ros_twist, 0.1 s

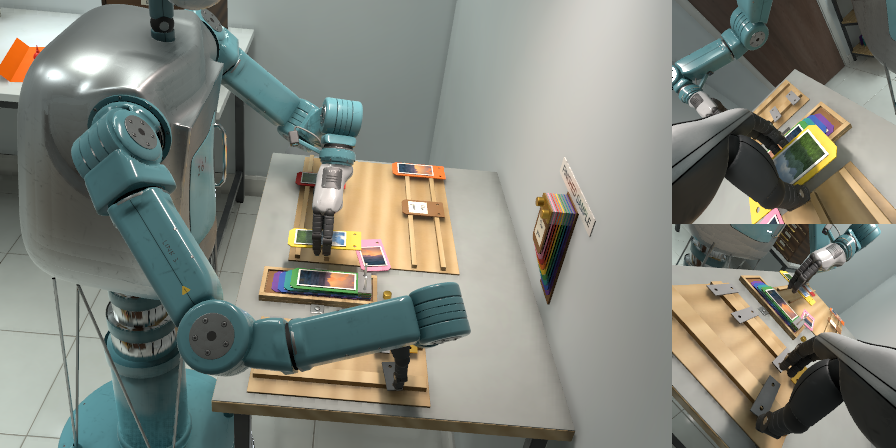R 496 -312 43, 0 1 -100, -15 99 1, 65, tips 15 7 125, 21 87 125, 4 87 125. L 364 -39 68, 0 0 -100, -1 100 0, 54, tips 15 -12 124, 21 -81 126, 4 -81 125. Base. Camera 390 -1080 808, 0 83 -56, 100 5 7

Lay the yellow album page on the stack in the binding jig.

right_twist: {linear: {x: 0.000, y: 0.000, z: 0.000}, angular: {x: 0.00, y: 0.00, z: 0.00}}
right_gripper: {position: 0.065}
right_thumb: {thumb_x: 0.000, thumb_y: 0.000, thumb_z: 0.000}
right_index: {index_x: 0.000, index_y: 0.000, index_z: 0.000}
right_middle: {middle_x: 0.000, middle_y: 0.000, middle_z: 0.000}
left_twist: {linear: {x: 0.058, y: -0.149, z: 0.001}, angular: {x: 0.00, y: 0.00, z: 0.00}}
left_gripper: {position: 0.040}
left_thumb: {thumb_x: 0.000, thumb_y: 0.000, thumb_z: 0.000}
left_index: {index_x: 0.000, index_y: 0.000, index_z: 0.000}
left_middle: {middle_x: 0.000, middle_y: 0.000, middle_z: 0.000}
cmd_vel: {linear: {x: 0.000, y: 0.000}, angular: {z: 0.00}}
